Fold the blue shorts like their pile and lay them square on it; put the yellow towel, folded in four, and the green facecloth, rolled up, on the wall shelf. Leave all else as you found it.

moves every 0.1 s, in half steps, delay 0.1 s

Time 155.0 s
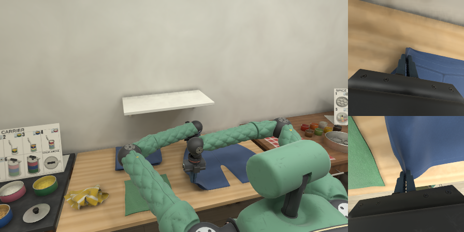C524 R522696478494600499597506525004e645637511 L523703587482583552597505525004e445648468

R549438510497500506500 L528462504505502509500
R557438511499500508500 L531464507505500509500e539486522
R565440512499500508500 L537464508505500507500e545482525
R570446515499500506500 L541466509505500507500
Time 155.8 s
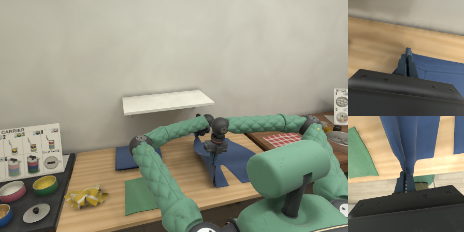C524 R549673485485599496596516525004e678632505 L538690591474578557596514525004e457640474

R592466519497500508500e603520462 L551478510503500507500e561494526
R596472519497500508500e606524456 L553480510503500507500e565492526
R596476521499500506500e603526453 L555484513503500507500e567496527
R598482522499500506500e599532449 L555488513501500506500
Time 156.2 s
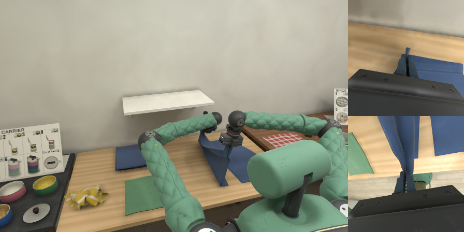C524 R568667490479598495595521524004e700634497 L549686594470576558595518525004e467636479

R596488523497500506500e591536448 L553490512501500506500
R596494521497500506500e590538443 L551494510501502506500
R598498522499500506500e591540437 L553496510499502506500
R594504521499500506500e583538436 L553498510499500506500
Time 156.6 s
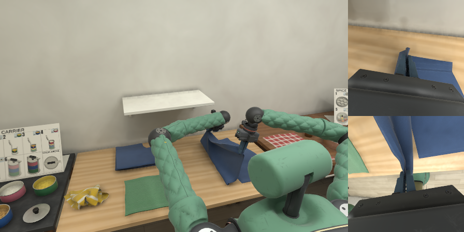C524 R589665495475597493594526524004e721640485 L560685597467575558594523524004e480635483

R594508521499500506500e582540432 L553502510499500506500
R594514521499500506500e578542429 L551506510499500506500
R590520520499500506500e572538428 L549508510499500506500
R586524520497500506500 L547510509497500506500
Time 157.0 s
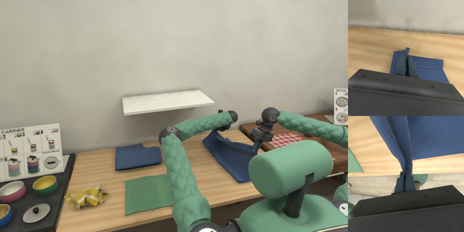C524 R609668500470595493592531524004e739647470 L572686599464574557593527524004e492635487

R582528517497500506500 L545512509497500506500
R578532516499500506500 L541516509497498506500
R576536516499500506500 L541518509497498506500
R570540515499500506500 L539520508497500506500
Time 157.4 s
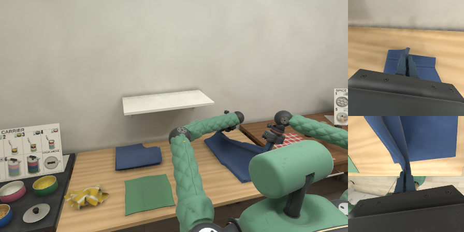C524 R626675505466594491591535523004e752653455 L581690602461574555592531524004e504638489

R563544514499500506500 L535522508495500505500
R557548513499500506500 L529524507495498505500
R551550510497500506500 L526526504495498505500e566526502
R543552509497500506500 L522528503495500505500
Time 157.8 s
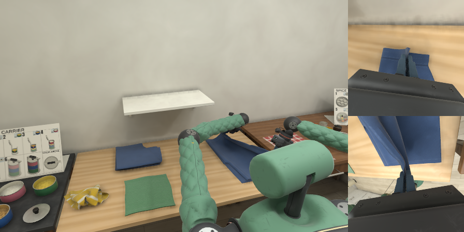C524 R639685508462592490589540523004e760659443 L589695604457574551590535524004e516642491

R536552506499500506500 L518524503495500505500
R528548504499500506500e514510474 L514524500497498504500
R522548501e511508480 L510524500497498504500
R514542502499500504500e506508487 L506520499497498504500
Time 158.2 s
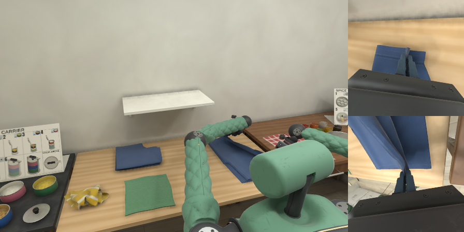C524 R647697510458590489587544522004e764661435 L593701605455575549589539523004e524645491

R508538499499500504500 L502520500495500503500
R506530499499500504500 L502516500497500504500
R502524498 L500512498498500502500
R500516498500500502500 L500506498
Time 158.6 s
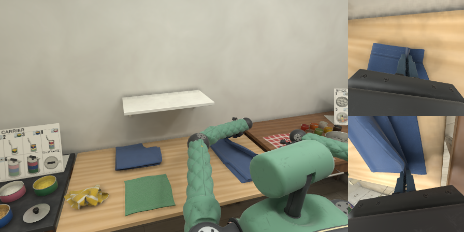C524 R649705511455589489586546522004e765663431 L594706605453575546588542523004e528648492

R498510498 L498502498500500502500
R498504498 L498500498500500502500
hold
L496498497
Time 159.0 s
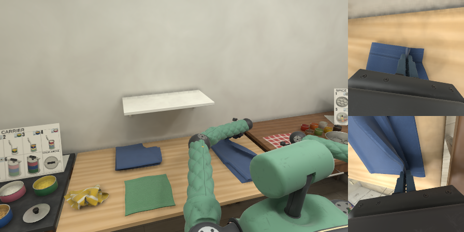C524 R649707511455588488586547522004e766663431 L594707605452575546588542522004e530649492

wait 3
R496496497 L496496497
R494496497 L494496497
hold
hold
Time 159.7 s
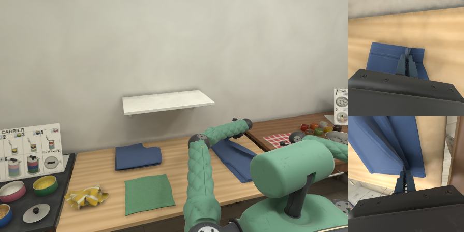C524 R648707511455588488586547522004e765663431 L594707605452575546588542522004e529649492

hold
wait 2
R499496496500500500510 L498496498500500500510
R501498496500500500516 L498496498500500500515
R503498496500500498500 L500496498
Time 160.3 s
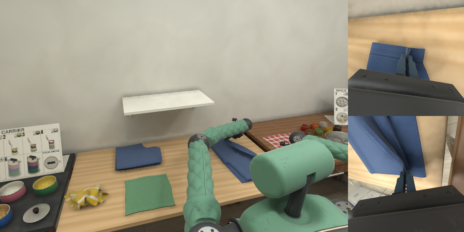C524 R648707510455588488586547522010e765663431 L594707605452575546588542522004e529649492

R505498497501500496500 L504496499500500500506
R508496499 L508494499
R514496500501500496500 L512494500
R520494501501500496500 L518494503
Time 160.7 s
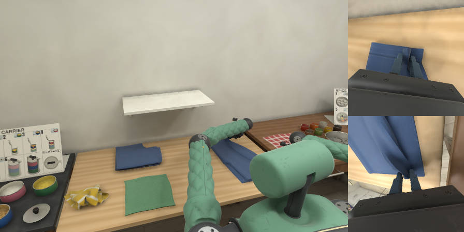C524 R650707510456589489586545522020e766663431 L595707606452575545588542522021e531650492

R524492504501500496503 L526494504502500498500
R529492507501500496500 L532492505
R532492505503500496500 L532492505501500496503
R532490505503500494500 L532492503501500496500
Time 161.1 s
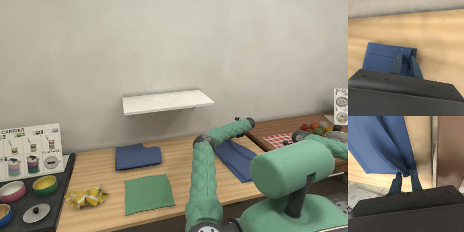C524 R655707512459590489588543522023e766663429 L600706607453575546588542523021e537651491

R528488504501500494500 L526492502503500496500
R517488505501500494500 L520490501503500496500
R512488502501500492506 L512488500501500494505
R504480503504500490500 L504482490499500492500e518504499
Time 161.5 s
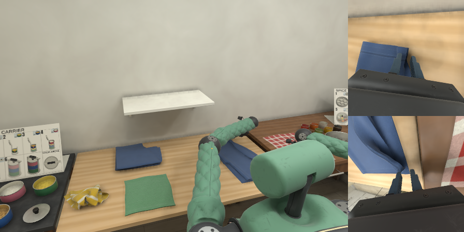C524 R661705513462592490589540523023e767662426 L606705608455576546589539523024e543652490

R497470504504500488505 L497476479498500489506e496494501
R493460505504500486500 L493468467496498485500e475490504
R494450509503500484506 L495462453495498483505e459488504
R494444513503500482500 L495456444493496481500e453486503
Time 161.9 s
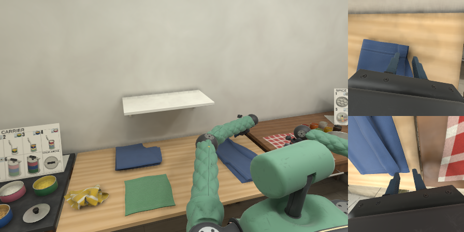C524 R661699515470595493592531524040e765661431 L606700604461581545592531523040e534647491

R494440515505500483505 L495454441493496479505
R494442513505500483500e479482543 L495456442493496479500
R494448509504500486505 L496460447493498483505
R495458507502500488500 L497468457494498487500
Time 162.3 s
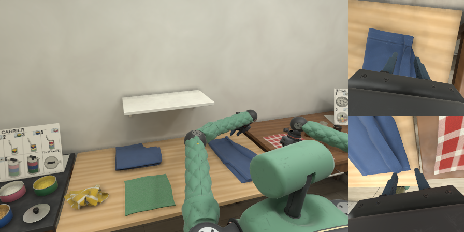C524 R660688518482598496595519524050e762658439 L606692593472587540595519524050e520642491

R497474506501500492500 L498478471495498491500
R497486504 L498488486
L499494494498500498500
L499496496
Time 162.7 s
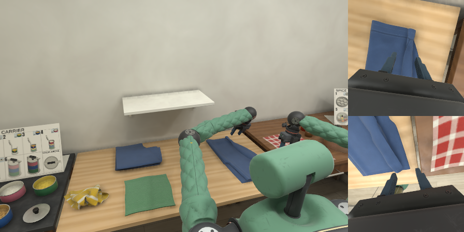C524 R660684519486599496596514524050e760657441 L606688588477589538596515525050e516642491

hold
hold
hold
R496496497500498500504 L498498498500502500504
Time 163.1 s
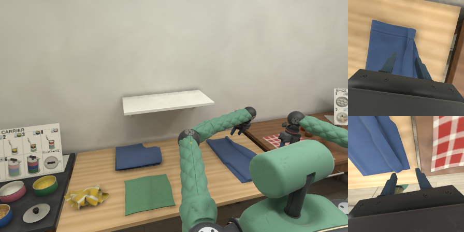C524 R659684519486599496596514525050e760657442 L605688588477590538596514525050e516642491

R494498497500494500508 L497498495498504500508
R490500498502490498500 L495498493496508499500
R484500497502488498503 L495498493496512501512
R480500499502482498500 L493500491494518501500
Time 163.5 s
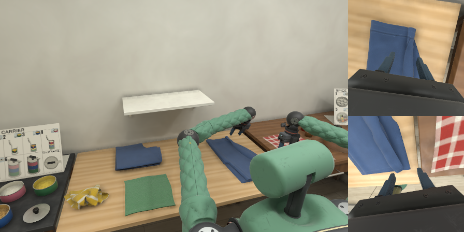C524 R658684519487599497595514529061e760657442 L605688587478590537597515520062e515642491

R478502499502478498504 L493502491491520503503
R474504498502474498500 L491502491489524502500
R470504497502472498504 L492502489489526502504e502512502
R466506499505468497500 L488504486488530502500e496510501
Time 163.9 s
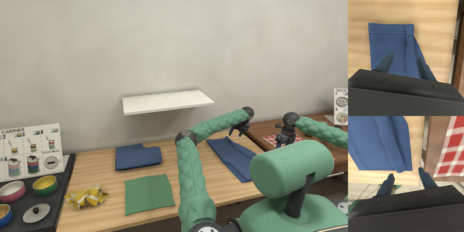C524 R654685519488599496589512544069e758657446 L604689586482592534598517504069e512643491

R466506499505466497503 L488504486488532502504e496510501
R464508498505464497500 L490504486486534502500
R464508498504462499504 L490504486485536504503
R464510498504462499500e477500533 L490506486485538504500
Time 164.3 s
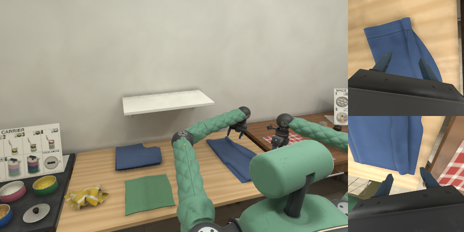C524 R646688519492600496573509568076e753658454 L602691583489595528595518476076e507644491

R462510500505460497504 L488506486485538504504
R462508500505460497500 L488506486485538504500
R460510500503460496504 L488504486486538502504
R464512498503462496500 L488506486486536502500e506516503
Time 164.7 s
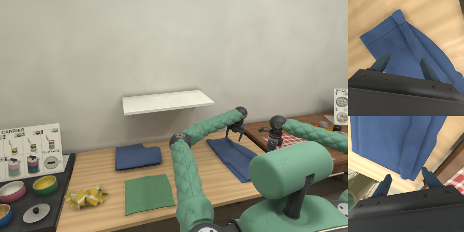C524 R639690520494600497553506584084e750657459 L600693581493597521586517452084e505646491

R462512498504462499503 L488508488485536504504e514514504
R466510499504464499500 L490508488487534504500e517512505
R468512497504466499504 L492510487488532502504
R470512497502470498500 L491508491490528500500
